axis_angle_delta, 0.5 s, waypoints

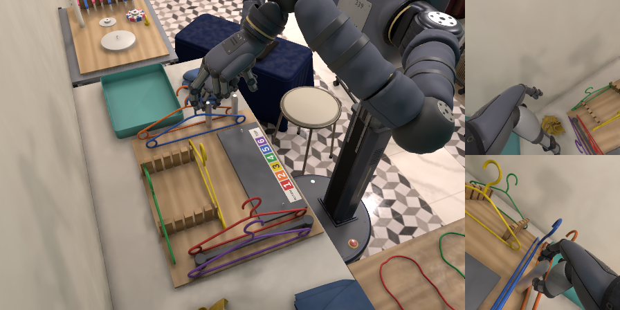R 445 -272 117, 34 6 -94, 93 9 35, 35, tips 15 22 124, 24 72 125, 6 72 125, -10 40 66, -22 39 60. L 562 227 625, 0 0 -100, -100 0 0, 96, tips 15 12 123, 23 -106 124, 6 -106 125, -10 -40 66, -21 -39 59. Base. Camera 752 750 1111, -23 -59 -77, -93 37 0

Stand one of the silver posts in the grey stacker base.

right position: 0.0 0.0 0.0; gripper: 0.6; thumb: 0.1 2.2 -0.5; index: -0.1 -1.3 -0.2; middle: 0.0 -1.2 -0.3; ring: 0.0 0.0 -0.3; little: 0.1 0.0 -0.3
left position: 0.0 0.0 0.0; thumb: 0.0 0.0 0.0; index: 0.0 0.0 0.0; middle: 0.0 0.0 0.0; ring: 0.0 0.0 0.0; little: 0.0 0.0 0.0
base: 0.0 0.0 0.0
